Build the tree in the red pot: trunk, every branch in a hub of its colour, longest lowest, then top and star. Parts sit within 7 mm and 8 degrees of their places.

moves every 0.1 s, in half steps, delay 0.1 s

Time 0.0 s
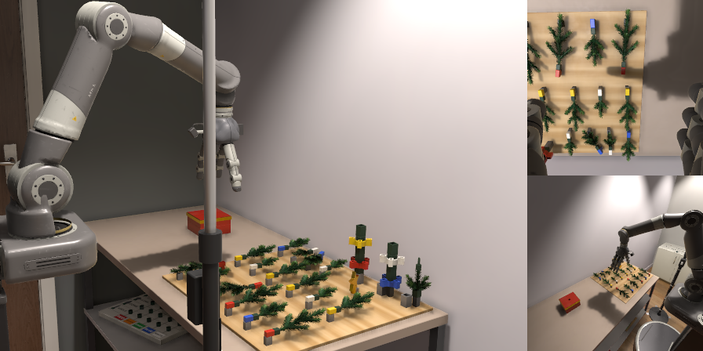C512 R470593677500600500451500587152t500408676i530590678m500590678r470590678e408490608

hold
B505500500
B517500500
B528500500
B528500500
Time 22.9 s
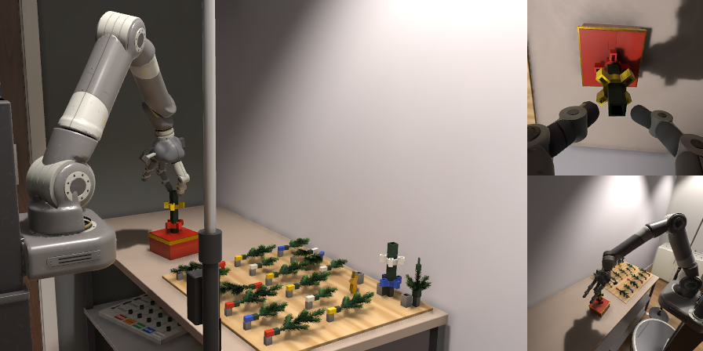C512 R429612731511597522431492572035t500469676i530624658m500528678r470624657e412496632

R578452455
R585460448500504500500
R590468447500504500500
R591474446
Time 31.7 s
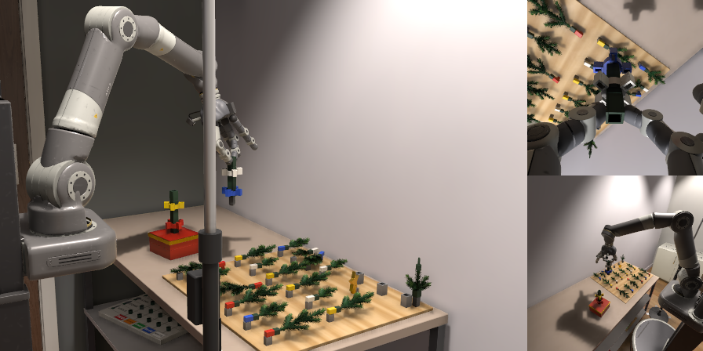C512 R472582706533594491543493590014t500480675i530594676m500517677r470608670e407492626

R415478552499520503500
R415478552501520502500
R417478551500520500500
R417480551498520501500
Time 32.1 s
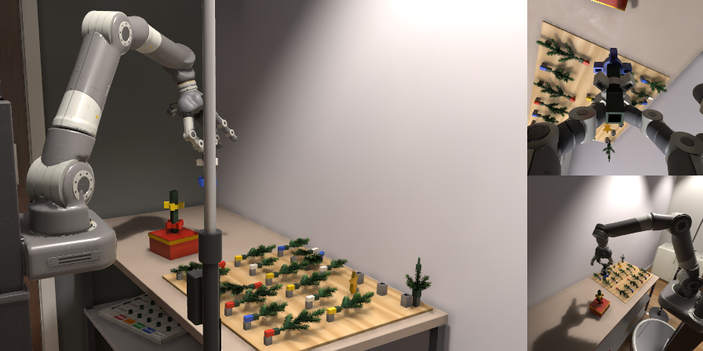C512 R453577718531594486557493582014t500480675i530594676m500517677r470608670e403494633

R420484549498518501500
R425488546500516500500
R429492541500516500500
R437498536498514501500
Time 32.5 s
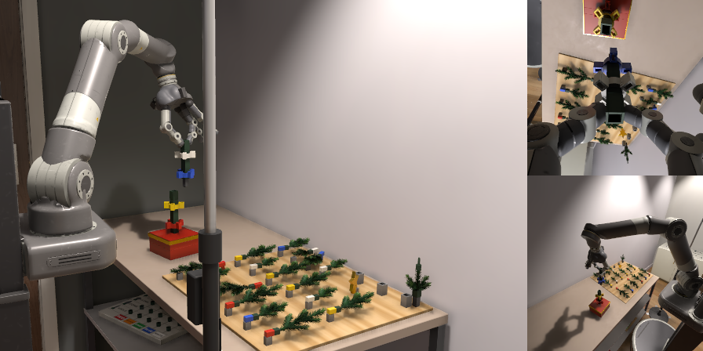C512 R435573729528594482568494573014t500480675i530594676m500517677r470608670e398499643

R460510526498510501500
R480516513500506500500
R492512503
hold
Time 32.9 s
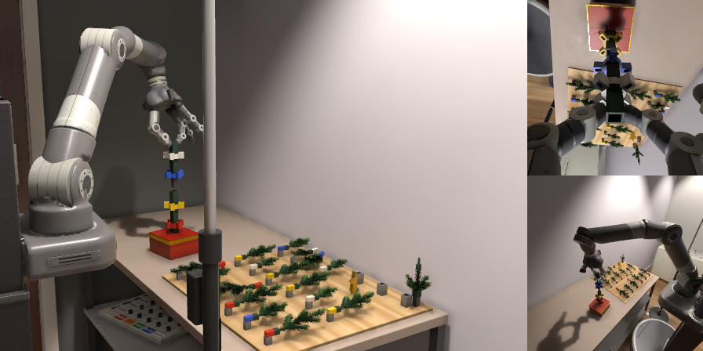C512 R427576733527594479573494569014t500480675i530594676m500517677r470608670e396504650

hold
hold
R503506498501498502500
R502514496
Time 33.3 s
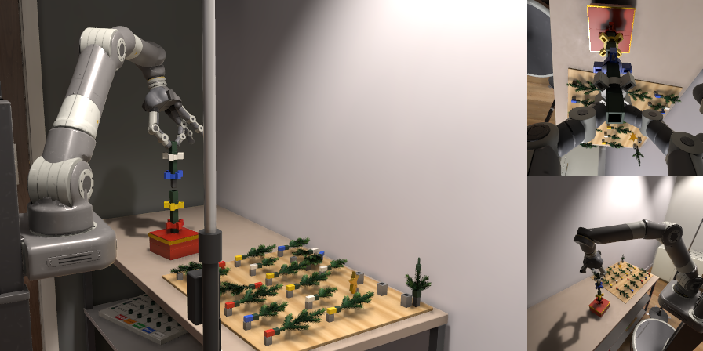C512 R427576733527594479572495569014t500480675i530594676m500517677r470608670e396504650

R501516497
R499516498
R499518498e509500499
R502520499
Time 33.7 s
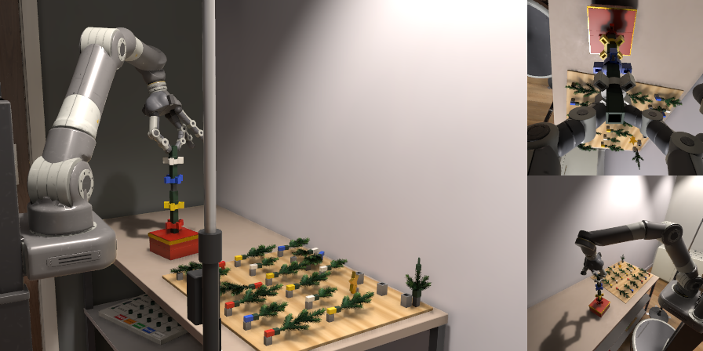C512 R427580733527594480572495569014t500480675i530594676m500517677r470608670e396504649

R503526501
R500530500500500500500
R500530500
R502526499
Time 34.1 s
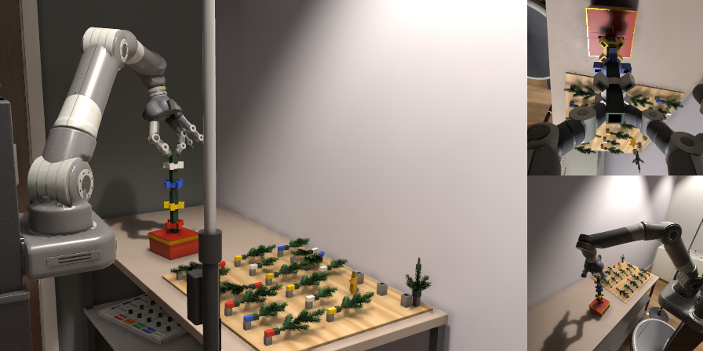C512 R427584733527594480572494569014t500480675i530594676m500517677r470608670e397504650

R502518499
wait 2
R502506499t500514494m500478491
R502502499t500505498m500492497
R503500501t500499500m500501500
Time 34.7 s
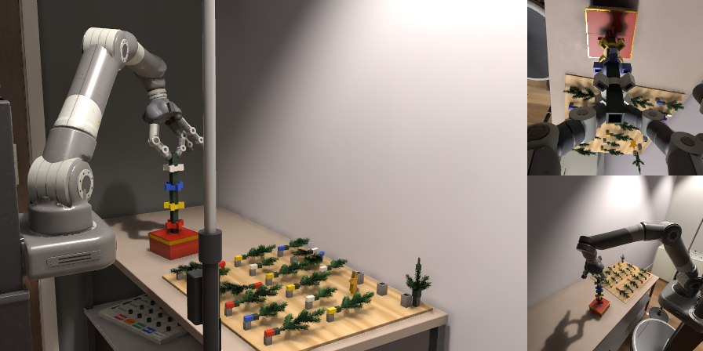C512 R427585733527594480572494569014t500480675i530594676m500517677r470608670e397504650

Rt500498500m500502500
Rt500497500m500503500
Rt500496500m500503500
Rt500492500i500514493m500508500r500508494
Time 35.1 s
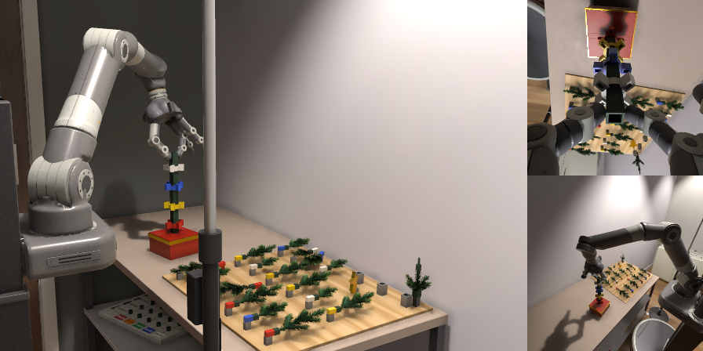C512 R427585733527594480572494569020t500477675i530594676m500520677r470608670e398504650

Ri500517491m500507501r500511492
Rt500495501i500521488r500509494
Rt500499501i500520486m500500501r500513489
Rt500503500i500512491m500494499r500508493
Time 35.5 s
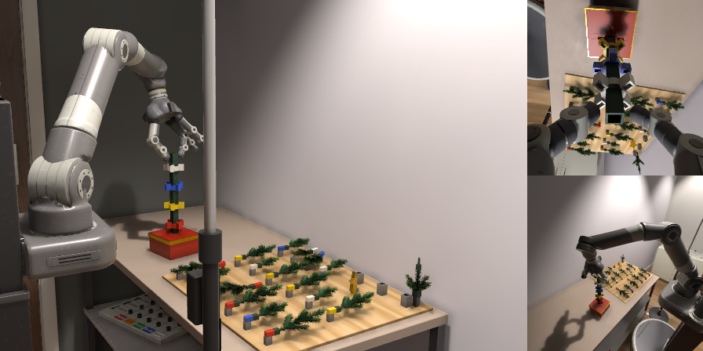C512 R427585733527594480572494569034t500470675i530613666m500527678r470616664e398504650

Rt500502500i500508493m500498500r500507494
Rt500503499i500502498m500495498r500502499
R500498500t500501500i500502498m500502500r500501499
R502482499
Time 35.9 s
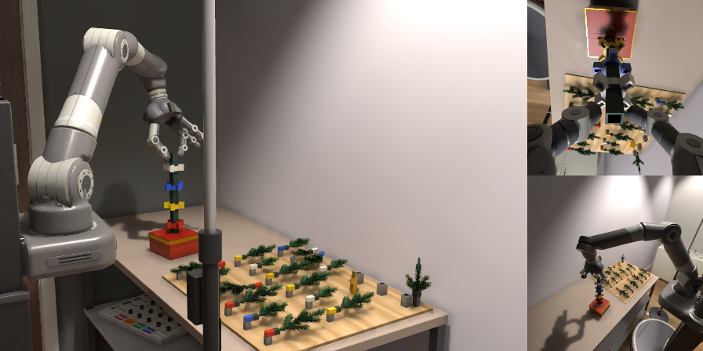C512 R427585733527594480572494569027t500472675i530623658m500523677r470625657e398504650

R505468497500498500500r500501499
R517470486498492497500m500501501r500504497
R534484478496486493500i500501500
R553508468493478493500r500502498
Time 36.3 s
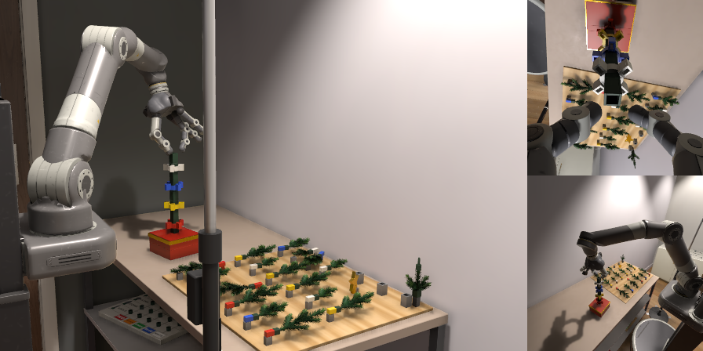C512 R430580731529594480569494572029t500473676i530624657m500526678r470624658e397503648

R567532459492472491500
R568548454494470490500
R561554454495468489500
R551556453496466491500
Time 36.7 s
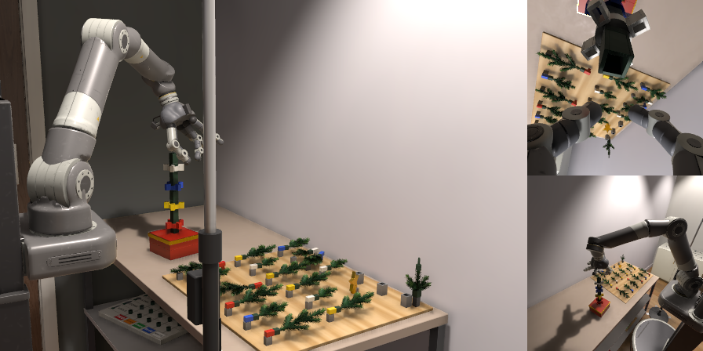C512 R445588722540590483551494586029t500473676i530625657m500525678r470625657e399498642

R542558451497466492500
R535560451498466494500
R528560451500466496500
R525560450501466497500
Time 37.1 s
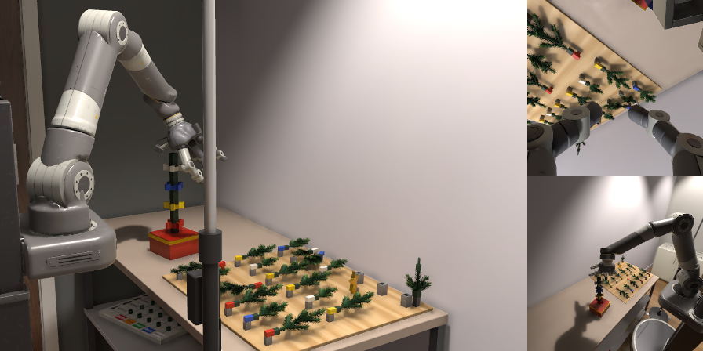C512 R454601712548587493526494596029t500473676i530625657m500525678r470625657e401494634

R521560451502464496500
R518560450501464497500
R515558450502466499500
R514558451502466499500
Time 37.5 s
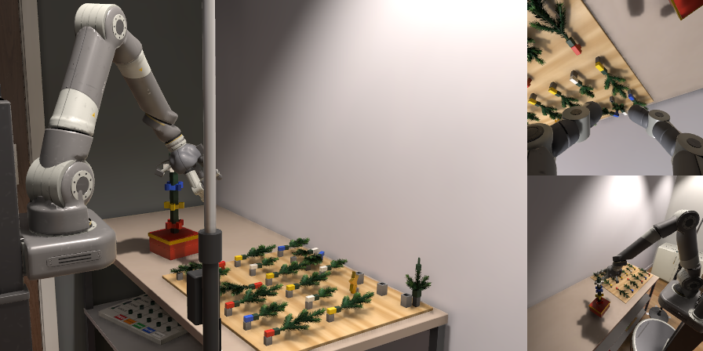C512 R459615701550586507499493600029t500473676i530625657m500525678r470625657e401490626

R512560452500466500500
R511560455500466500500
R511558457503468501500
R506548465503476501500t500499500
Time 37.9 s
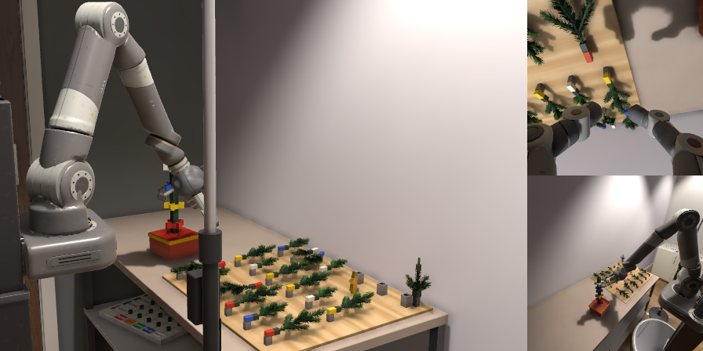C512 R461628691547586520472493596029t500473676i530625657m500525678r470625657e403490624

R504536476500484500500
R504530481500486500500
R505530482500486500500
R504532481500488500500
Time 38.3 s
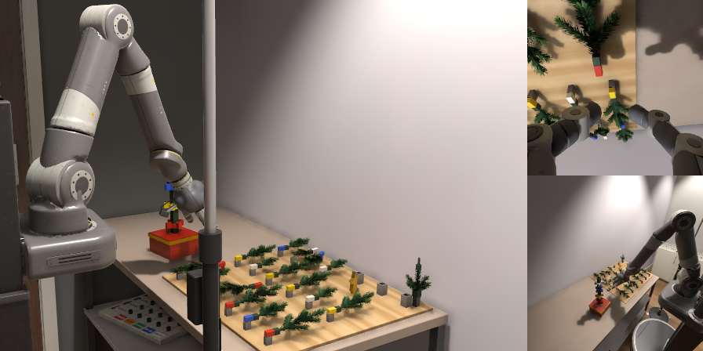C512 R462637685544586527460492591030t500472676i530625657m500525678r470625657e405491626

R505540482500486500500
R505546482500486500500
R505550482502486499500
R501544490
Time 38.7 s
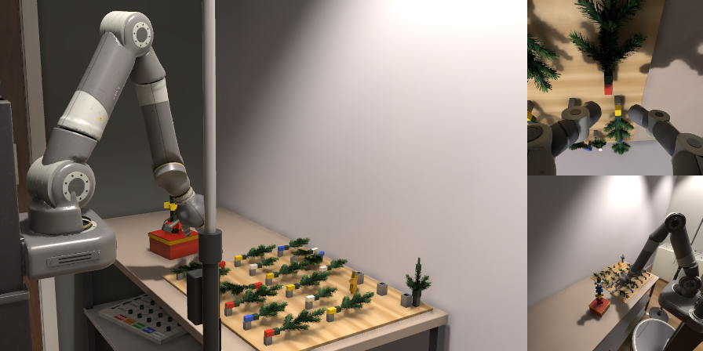C512 R463646681541586531451492587030t500472676i530625657m500525678r470625657e416495626

R501536497501496502500e549526502
R498520501
hold
hold
